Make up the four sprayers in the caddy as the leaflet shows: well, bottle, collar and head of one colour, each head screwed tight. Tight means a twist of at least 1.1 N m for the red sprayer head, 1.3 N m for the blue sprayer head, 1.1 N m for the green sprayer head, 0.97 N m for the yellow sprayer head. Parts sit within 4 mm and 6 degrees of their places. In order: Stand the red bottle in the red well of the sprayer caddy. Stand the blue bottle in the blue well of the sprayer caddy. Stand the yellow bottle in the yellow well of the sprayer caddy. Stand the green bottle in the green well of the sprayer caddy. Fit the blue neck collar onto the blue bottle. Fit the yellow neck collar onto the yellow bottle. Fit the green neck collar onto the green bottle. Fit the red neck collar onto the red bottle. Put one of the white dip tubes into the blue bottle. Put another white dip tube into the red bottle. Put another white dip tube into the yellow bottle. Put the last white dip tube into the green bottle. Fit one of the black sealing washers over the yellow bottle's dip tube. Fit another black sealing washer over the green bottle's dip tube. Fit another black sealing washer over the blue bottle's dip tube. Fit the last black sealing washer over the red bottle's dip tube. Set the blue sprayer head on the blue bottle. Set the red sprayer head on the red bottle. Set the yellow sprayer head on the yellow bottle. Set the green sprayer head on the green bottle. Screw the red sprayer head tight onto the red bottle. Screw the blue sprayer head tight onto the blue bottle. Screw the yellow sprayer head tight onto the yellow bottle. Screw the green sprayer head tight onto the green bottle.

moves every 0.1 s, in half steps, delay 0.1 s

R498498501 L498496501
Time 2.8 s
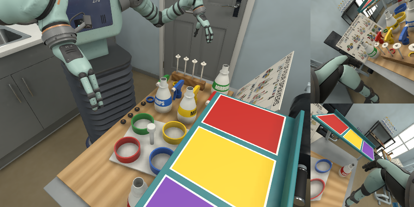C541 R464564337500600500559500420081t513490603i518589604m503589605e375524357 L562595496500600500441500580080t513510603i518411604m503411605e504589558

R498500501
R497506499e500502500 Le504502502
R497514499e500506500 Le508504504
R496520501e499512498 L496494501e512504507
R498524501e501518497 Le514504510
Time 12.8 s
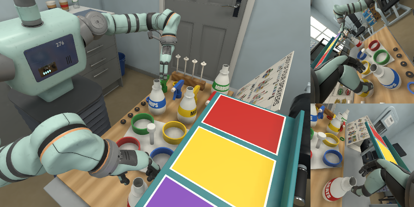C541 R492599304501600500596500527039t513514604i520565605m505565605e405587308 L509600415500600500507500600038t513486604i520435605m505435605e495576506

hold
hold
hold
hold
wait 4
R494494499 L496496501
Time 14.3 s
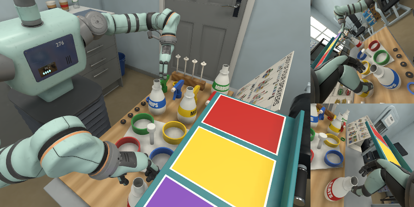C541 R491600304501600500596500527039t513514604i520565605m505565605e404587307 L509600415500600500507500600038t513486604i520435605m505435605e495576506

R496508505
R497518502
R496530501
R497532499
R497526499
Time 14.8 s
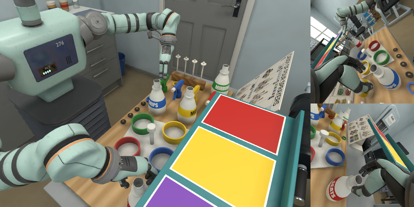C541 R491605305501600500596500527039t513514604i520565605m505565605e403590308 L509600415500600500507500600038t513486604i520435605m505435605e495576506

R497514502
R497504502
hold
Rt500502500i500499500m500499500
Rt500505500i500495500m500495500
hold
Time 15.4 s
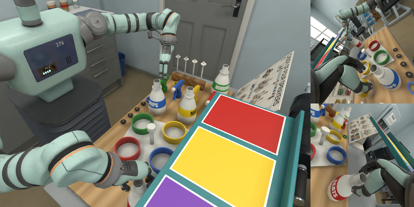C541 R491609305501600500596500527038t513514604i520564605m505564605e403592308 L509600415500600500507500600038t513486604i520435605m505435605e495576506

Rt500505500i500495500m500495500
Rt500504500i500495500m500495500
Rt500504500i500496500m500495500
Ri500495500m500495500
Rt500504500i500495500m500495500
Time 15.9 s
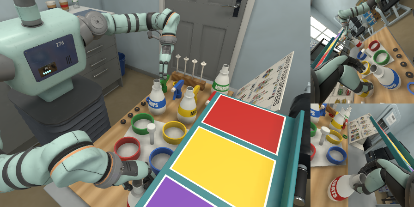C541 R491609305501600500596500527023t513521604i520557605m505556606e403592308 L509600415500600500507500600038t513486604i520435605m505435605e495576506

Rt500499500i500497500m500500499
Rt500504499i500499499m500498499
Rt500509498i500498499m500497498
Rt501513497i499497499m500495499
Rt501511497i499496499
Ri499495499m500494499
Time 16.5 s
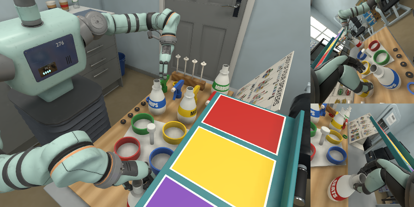C541 R491609305501600500596500527021t513522604i520556605m506555605e403592308 L509600415500600500507500600038t513486604i520435605m505435605e495576506

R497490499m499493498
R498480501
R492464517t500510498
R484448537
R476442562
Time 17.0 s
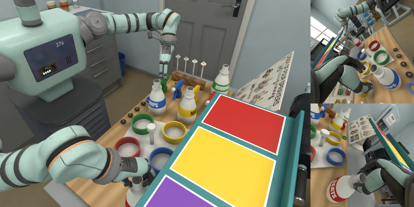C541 R491605306501600500596499527020t513522604i520555605m505554606e403591308 L509600415500600500507500600038t513486604i520435605m505435605e495576506

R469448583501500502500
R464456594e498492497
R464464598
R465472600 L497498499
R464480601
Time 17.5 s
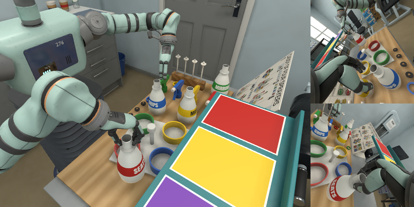C541 R483592328500600499596500527020t513522604i520555605m505554606e401587305 L509600415500600500507500600038t513486604i520435605m505435605e495576506

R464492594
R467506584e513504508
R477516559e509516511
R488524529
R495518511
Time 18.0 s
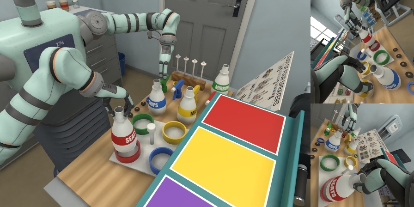C541 R475592351500600499596500527020t513522604i520555605m505554606e403586306 L509600415500600500507500600038t513486604i520435605m505435605e495576506

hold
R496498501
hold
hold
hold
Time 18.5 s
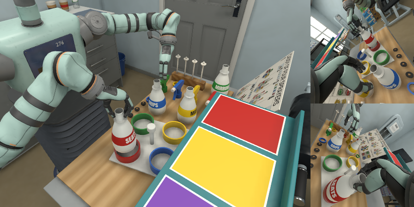C541 R474595353500600500596500527020t513522604i520555605m505554606e402588307 L509600415500600500507500600038t513486604i520435605m505435605e495576506

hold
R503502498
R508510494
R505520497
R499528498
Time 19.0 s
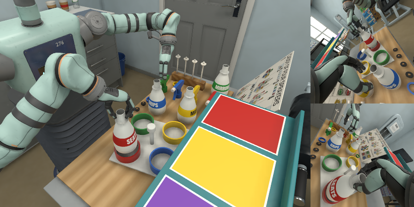C541 R476597352500600500596500527020t513522604i520555605m505554606e403589307 L509600415500600500507500600038t513486604i520435605m505435605e495576506

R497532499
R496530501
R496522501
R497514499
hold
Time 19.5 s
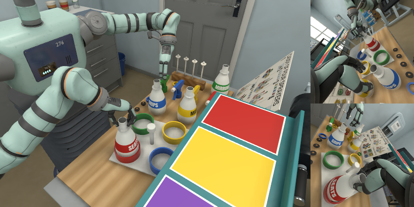C541 R476605352500600500596500527020t513522604i520555605m505554606e400596308 L509600415500600500507500600038t513486604i520435605m505435605e495576506

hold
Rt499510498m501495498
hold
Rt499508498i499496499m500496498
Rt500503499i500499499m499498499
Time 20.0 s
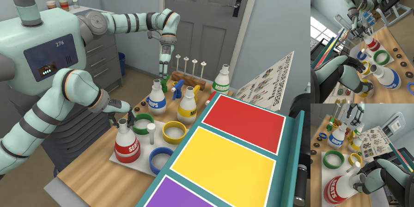C541 R476606352500600500596500527021t513522604i520555605m505555606e400596309 L509600415500600500507500600038t513486604i520435605m505435605e495576506

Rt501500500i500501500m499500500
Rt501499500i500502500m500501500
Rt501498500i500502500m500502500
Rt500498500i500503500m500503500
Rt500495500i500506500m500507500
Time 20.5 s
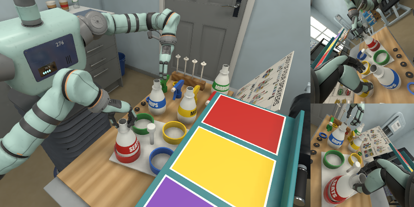C541 R476606352500600500596500527024t513520605i520557605m505556606e400596309 L509600415500600500507500600038t513486604i520435605m505435605e495576506

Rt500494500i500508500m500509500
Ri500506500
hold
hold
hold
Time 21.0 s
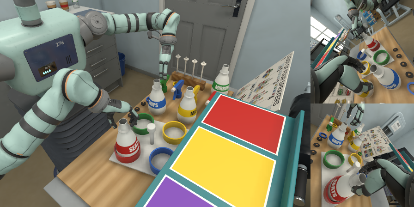C541 R476606352500600500596500527039t513514605i520565605m505566606e400596309 L509600415500600500507500600038t513486604i520435605m505435605e495576506

R497494499 L496494501
R494476499m501500500e507490500 L491486497
R490454492500502500500t500498500i500502500m501502500e507474493 L484480494
R473440474500512500500t500495500i500505500m500504500 L472486490
R457432457500522500500 L464496486
R445438443500530500500i500503500 L472504487
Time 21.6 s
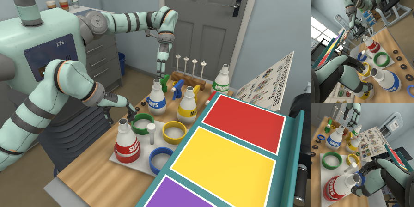C541 R473598349500600500597500523042t513512605i520567605m506567606e399590306 L506598414500600500507500600038t513486604i520435605m505435605e496574505

R438450436500536500500 L484508494
R435462431501538502500e427458467 L492506498
R434470429501538502500e422464473
R438482436498536501500e423470479
R447492446498530501500e433480487
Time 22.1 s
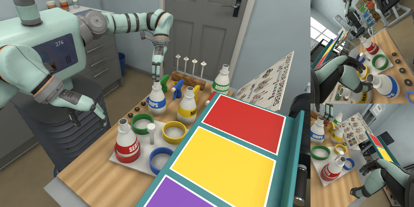C541 R457585332500600500600500490048t513509605i520570605m505570606e381577295 L502599412500600500507500600038t513486604i520435605m505435605e496575505

R462504461501520502500
R477510477501510502500
R491506489
R496500498
hold
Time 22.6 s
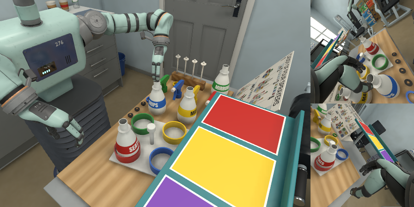C541 R449586322500600500597500475048t513509605i520570605m505570606e369575294 L502599412500600500507500600038t513486604i520435605m505435605e496575505

hold
hold
L499502498
L502512496
L501526497
L498538501
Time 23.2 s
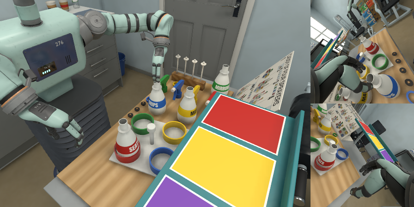C541 R449586322500600500597500475048t513509605i520570605m505570606e368574294 L503601412500600500507500600038t513486604i520435605m505435605e496576504

L498536501
L498528501
L498514501
hold
hold
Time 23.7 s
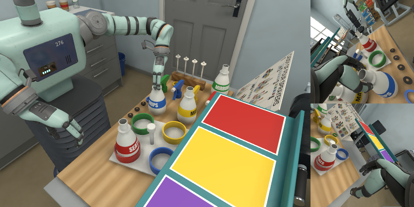C541 R449586322500600500597500475048t513509605i520570605m505570606e368574294 L503610412500600500507500600038t513486604i520435605m505435605e495581505

Lt500497500i500502500m500503500
Lt500495500i500504500m500505500
Lt500495500i500504500
Lt500495500i500505500m500505500
Lt500496500i500504500m500505500
Lt500496500i500504500m500505500
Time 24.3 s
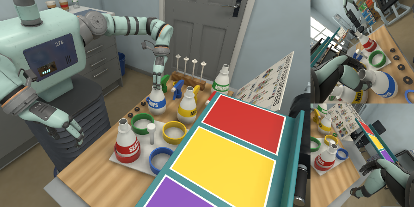C541 R449586322500600500597500475048t513509605i520570605m505570606e368574294 L503609412500600500507500600028t513481604i520440605m505441605e495581505

Lt500496500i500504500m500505500
Lt500496500i500504500m500505500
Lt500501500i500499500m500505500
Lt500498500i500501500m500501500
Lt500493498i500502499m500501499
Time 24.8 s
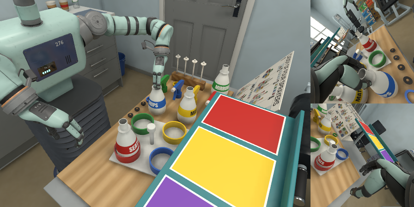C541 R449586322500600500597500475048t513509605i520570605m505570606e368574294 L503609412500600500507500600022t513480605i520443605m505447606e495581505

Lt500490497i500504499m500501498
Lt500492498i500503499
Li499504499m500503499
L497488502t501494499
L497476499i499505499
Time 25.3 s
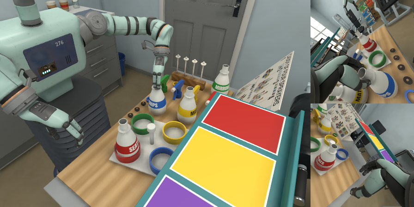C541 R449586322500600500597500475048t513509605i520570605m505570606e368574294 L503609412500600500507500600020t513477604i520443605m505446605e495581505

L497454492t501493499
L499434484
L500422464500498500500t501492498
L501416444e536472428
L501422430500498500500e537474411
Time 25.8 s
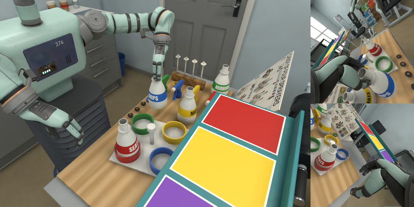C541 R449586322500600500597500475048t513509605i520570605m505570606e368574294 L503594405500600500507500600019t513477604i520443605m505447605e499574499

L503432421500496500500t501491498i499506499m500503499e532472404
L503440414
L502446410499496498500
L503456407m500504498
L504466404497496499500
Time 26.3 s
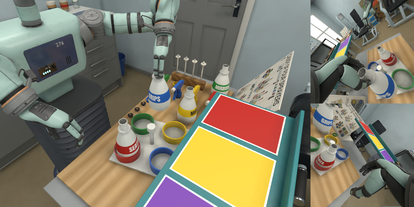C541 R449586322500600500597501475048t513509605i520570605m505570606e368574293 L505577382499600501504499600019t513477604i520443606m506447605e507566473

L504476401496496498500
L505486398498496497500
L505502398499494498500
L504522401
L504546416496496498500
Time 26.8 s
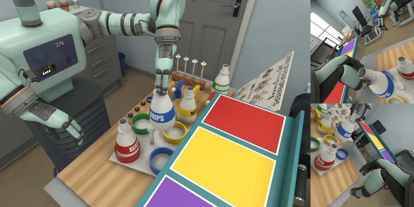C541 R449586322500600500597500475048t513509605i520570605m505570606e368574293 L506574354499600502500498600019t513477604i520443605m506447604e505560445

L503566433
L503574457
L502572482t501490497m499503499
L502558496
L499538503
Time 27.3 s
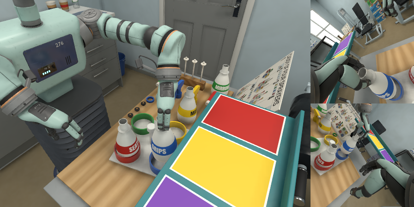C541 R448586322500600500597500475048t513509605i520570605m505570606e368574293 L507592340500600501499499600019t513477604i520443606m505447604e500569432

L498518504
hold
L499498503
hold
hold
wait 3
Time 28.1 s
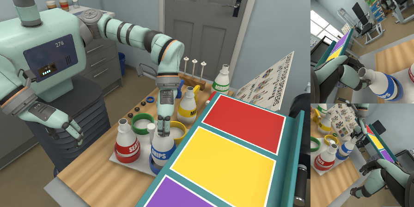C541 R448586322500600500597500475048t513509605i520570605m505570606e368574293 L507596340500600500499500600019t513477604i520443606m505447604e500572433

hold
L502496506
hold
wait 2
L494502502
L491510501t501491498i499507498m501502500
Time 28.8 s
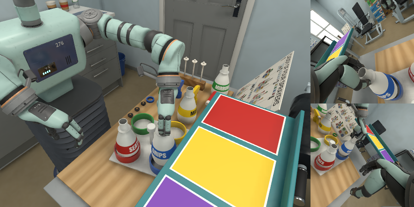C541 R448586322500600500597500475048t513509605i520570605m505570606e368574293 L507596340500600500499500600019t513477604i520443606m505447604e500572433

L494520502
L498528504
L499530503
L499526503
L499520503
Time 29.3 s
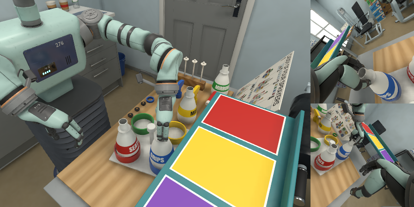C541 R448586322500600500597500475048t513509605i520570605m505570606e368574293 L506603340500600500499500600019t513477604i520443605m506447605e499576433

L498512504
hold
hold
hold
Lt500495499i500503499m500501499
Lt500499500i500501500m500501500
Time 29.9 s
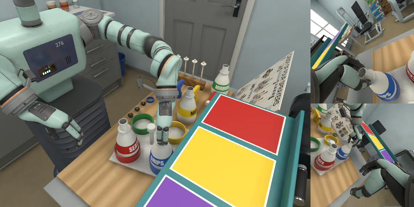C541 R448586322500600500597500475048t513509605i520570605m505570606e368574293 L506606340500600500499500600019t513477604i520443605m506447605e499579434

Lt500501500i500499500m500499500
Lt500502500i500498500m500498500
Lt500502500i500498500m500497500
Lt500503500i500497500m500497500
Lt500508500i500493500m500490500
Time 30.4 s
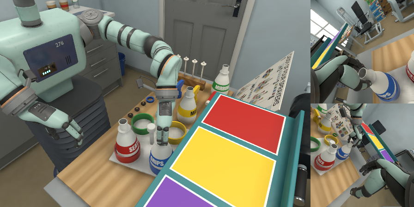C541 R448586322500600500597500475048t513509605i520570605m505570606e368574293 L506606340500600500499500600024t513480604i520441605m506445605e499579434

Li500494500
hold
Lt500502500m500497500
hold
hold
L499484503
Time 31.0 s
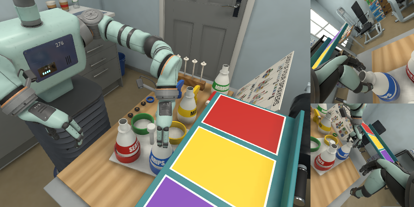C541 R448586322500600500597500475048t513509605i520570605m505570606e368574293 L506606340500600500499500600039t512487604i520435606m506435605e499579434

L501462504
L509442521500498500500t500499500i500501500
L519432547500496500500
L531440573500494500500
L541458588500492500500
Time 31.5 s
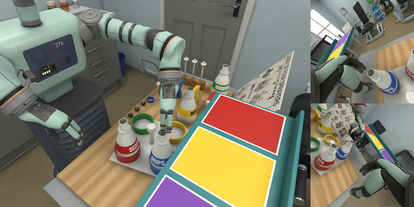C541 R448586322500600500597500475048t513509605i520570605m505570606e368574293 L509594346501600500497500600038t513486604i520435606m506435605e502573437

L547476596501492502500
L546486599501492502500
L546494599500492500500
L546500599501492502500
L546508599501492502500
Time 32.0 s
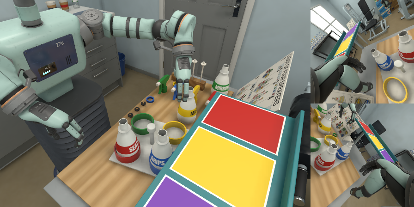C541 R449586322500600500597500475048t513509605i520570605m505570606e368574293 L522590372501600499489501599038t513486604i520436606m506435605e507571460

L545514597502492499500e493516577
L541520590503492501500
L536528579501492502500
L526530557
L514528532
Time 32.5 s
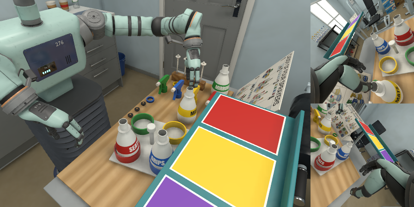C541 R449586322500600500597500475048t513509605i520570605m505570606e368574294 L534595396500600499482501598038t513486604i520436606m506435605e505574482

L505520511
L499508503
hold
hold
hold
L498498501
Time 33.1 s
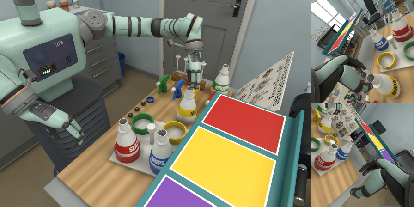C541 R449586322500600500597500475048t513509605i520570605m505570606e368574294 L535599398500600500481500598038t513486604i520436606m506435605e504577485

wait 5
L497496499
hold
hold
hold
L497502502
L495510503
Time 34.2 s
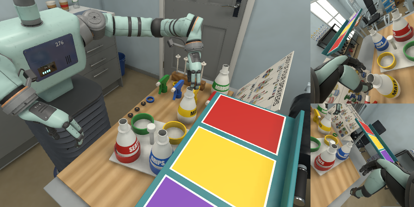C541 R449586322500600500597500475048t513509605i520570605m505570606e368574294 L535600398500600500481500598038t513486604i520436606m506435605e504577485

L495524503
L497532502
L498530501
L498524501
L498512501
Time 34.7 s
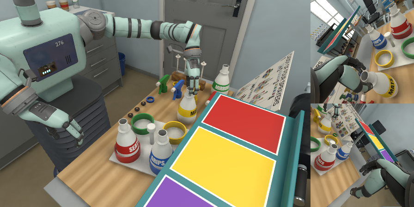C541 R449586322500600500597500475048t513509605i520570605m505570606e368574294 L535607398500600500481500598038t513486604i520436606m506435605e503581486

hold
hold
Lt500497500i500503500m500503500
Lt500495500i500506500m500505500
hold
Lt500496500i500506500m500505500
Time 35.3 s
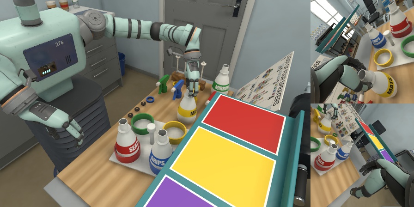C541 R449586322500600500597500475048t513509605i520570605m505570606e368574294 L535609398500600500481500598032t513483604i520439606m506438605e503582486

Lt500496500i500506500m500505500
Lt500496500i500506500m500505500
Lt500496500i500506500m500505500
Lt500501500i500501500m500505500
Lm500503500
Lt501494499i499504499m500501499
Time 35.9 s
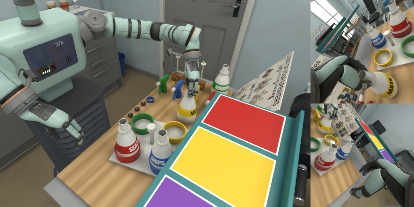C541 R449586322500600500597500475048t513509605i520570605m505570606e368574294 L535608398500600500481500598022t512480605i521446606m506445605e503581486

Lt501488497i499506498m499502498
Lt501491498i499505499m500501499
Lt500491498m500502499
Li499506498m500503499
L496488501
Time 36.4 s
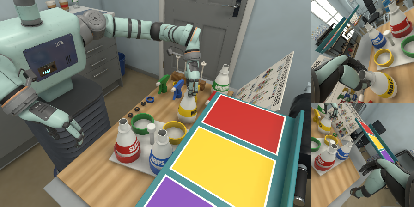C541 R449586322500600500597500475048t513509605i520570605m505570606e368574294 L535609398500600500481500598021t513479604i520446606m505445605e503582486

L497476499
L496454498t501492498
L492434491
L480428470t502491498
L466432446
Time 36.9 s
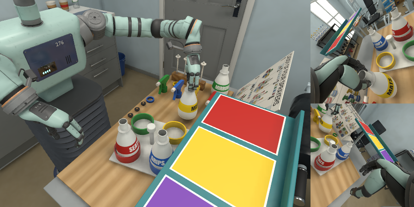C541 R449586322500600500597500475048t513509605i520570605m505570606e368574294 L534600397500600500481500598020t512479604i520447605m505446605e504577485

L456456426
L450482418t501490498
L455502424
L462514439t501488498i499507499m500504499
L475520462i499507498
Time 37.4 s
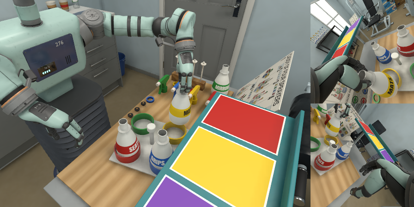C541 R449586322500600500597500475048t513509605i520570605m505570606e368574294 L523591378500600501481499598020t513479604i520446605m505446605e507572469

L486520483
L494512494t501489497
hold
hold
hold
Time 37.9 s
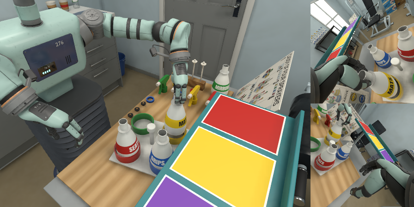C541 R449586322500600500597500475048t513509605i520570605m505570606e368574294 L520596372500600500481500598020t512479605i521446606m505446605e507574464

hold
hold
hold
L497504502
L497514502
L498522501
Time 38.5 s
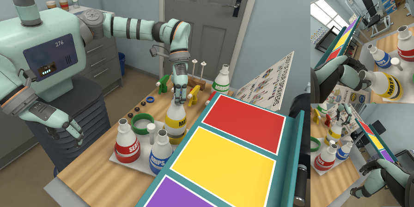C541 R449586322500600500597500475048t513509605i520570605m505570606e368574294 L519596372500600500481500598020t512479604i521446606m505446605e507575464

L498528501
L498530501
L499526503
L499518503
L498512501
